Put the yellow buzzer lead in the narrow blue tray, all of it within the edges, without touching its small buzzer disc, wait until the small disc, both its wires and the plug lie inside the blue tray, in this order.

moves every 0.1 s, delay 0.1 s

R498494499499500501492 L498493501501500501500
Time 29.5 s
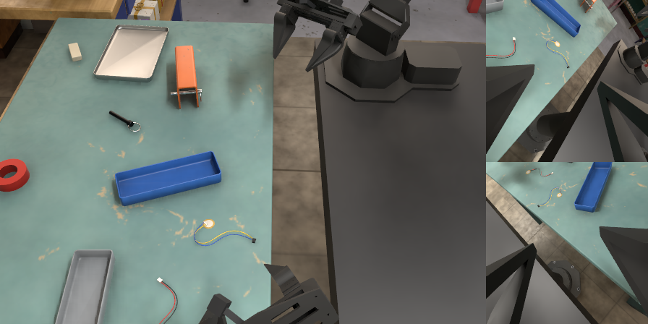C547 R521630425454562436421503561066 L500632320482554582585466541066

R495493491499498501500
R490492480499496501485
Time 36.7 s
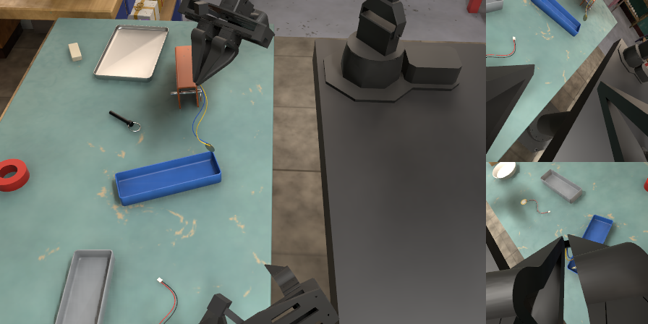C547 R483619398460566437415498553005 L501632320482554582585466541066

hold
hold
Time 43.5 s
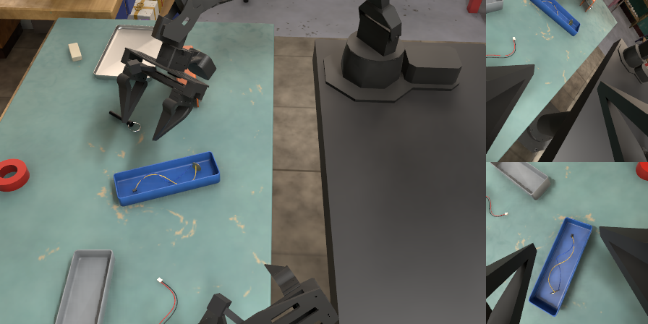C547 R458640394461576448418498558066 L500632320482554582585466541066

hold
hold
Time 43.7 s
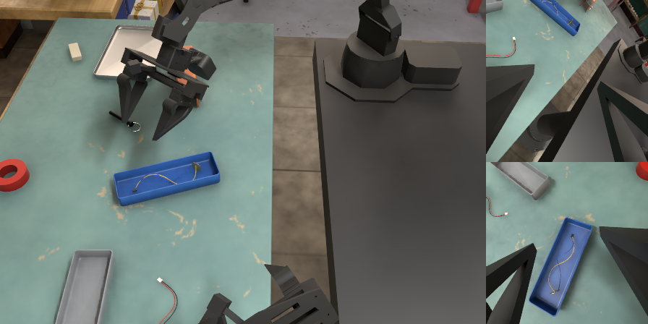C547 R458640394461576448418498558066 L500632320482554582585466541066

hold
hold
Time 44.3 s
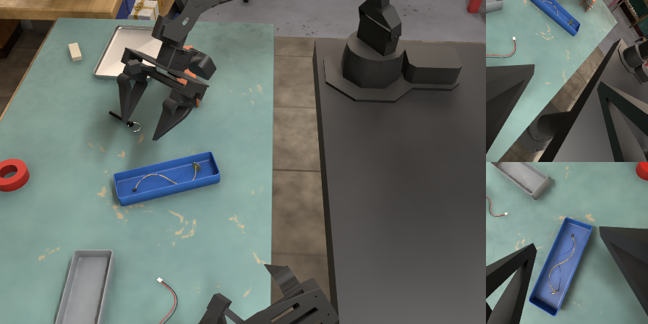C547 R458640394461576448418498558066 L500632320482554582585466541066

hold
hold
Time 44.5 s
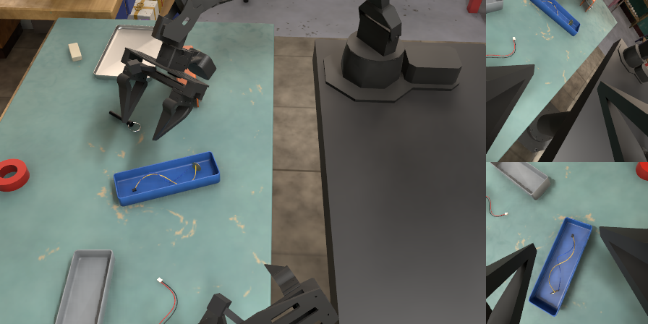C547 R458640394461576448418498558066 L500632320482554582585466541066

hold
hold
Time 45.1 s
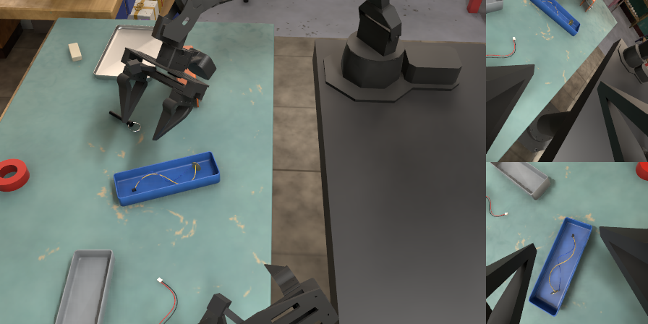C547 R458640394461576448418498558066 L500632320482554582585466541066

hold
hold
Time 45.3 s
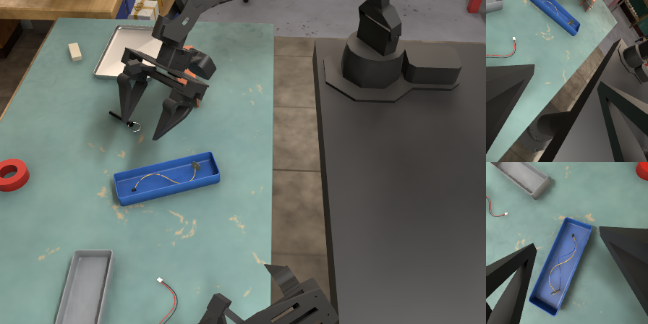C547 R458640394461576448418498558066 L500632320482554582585466541066

hold
hold
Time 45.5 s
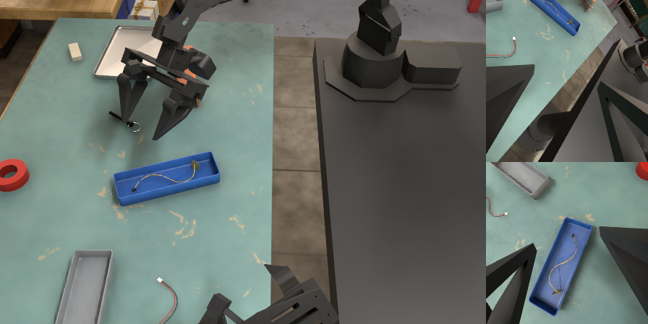C547 R458640394461576448418498558066 L500632320482554582585466541066

hold
hold
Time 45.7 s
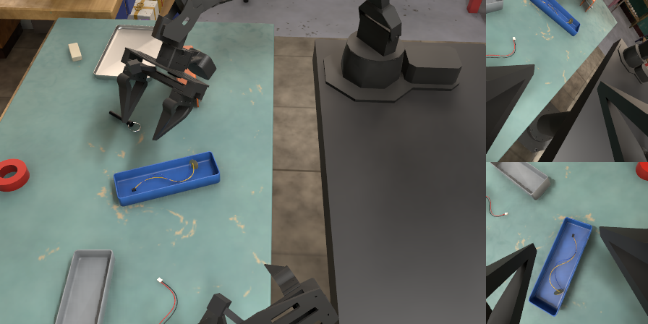C547 R458640394461576448418498558066 L500632320482554582585466541066

hold
hold
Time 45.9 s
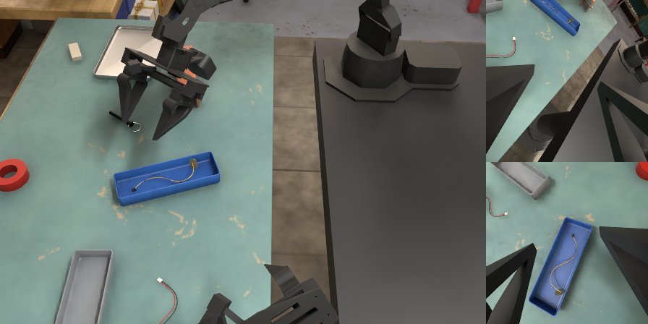C547 R458640394461576448418498558066 L500632320482554582585466541066

hold
hold
hold
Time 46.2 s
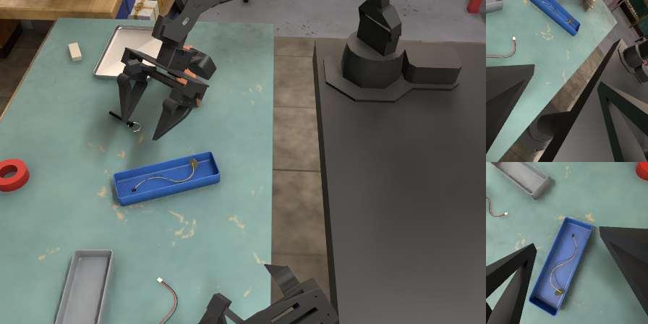C547 R458640394461576448418498558066 L500632320482554582585466541066

hold
hold
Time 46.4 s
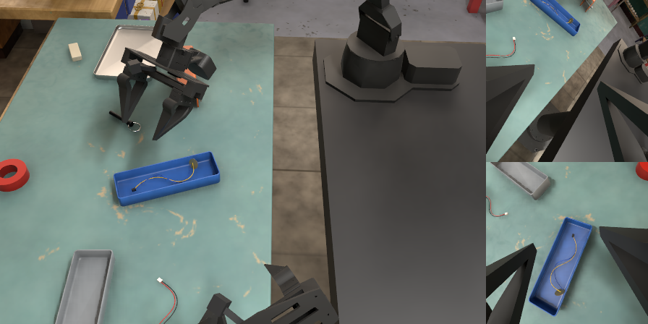C547 R458640394461576448418498558066 L500632320482554582585466541066

hold
hold
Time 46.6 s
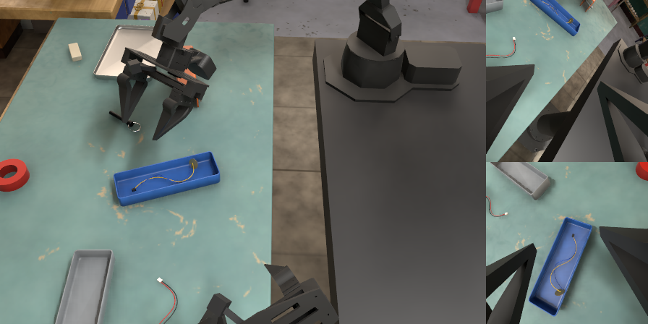C547 R458640394461576448418498558066 L500632320482554582585466541066

hold
hold
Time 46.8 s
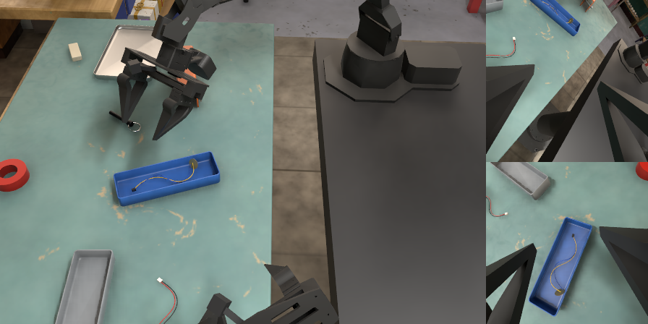C547 R458640394461576448418498558066 L500632320482554582585466541066

hold
hold
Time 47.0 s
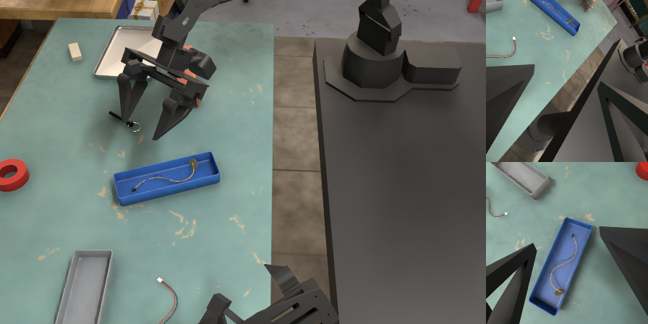C547 R458640394461576448418498558066 L500632320482554582585466541066

hold
hold
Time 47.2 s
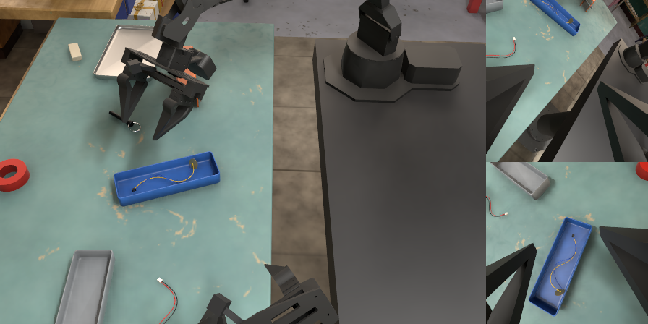C547 R458640394461576448418498558066 L500632320482554582585466541066

hold
hold
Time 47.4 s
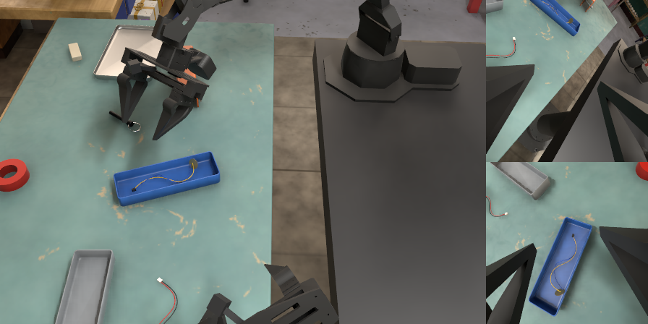C547 R458640394461576448418498558066 L500632320482554582585466541066

hold
hold
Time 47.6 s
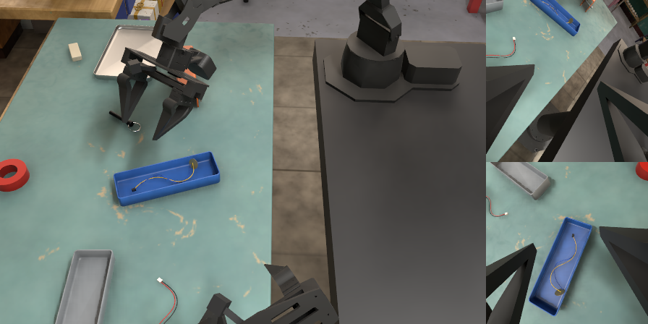C547 R458640394461576448418498558066 L500632320482554582585466541066

done
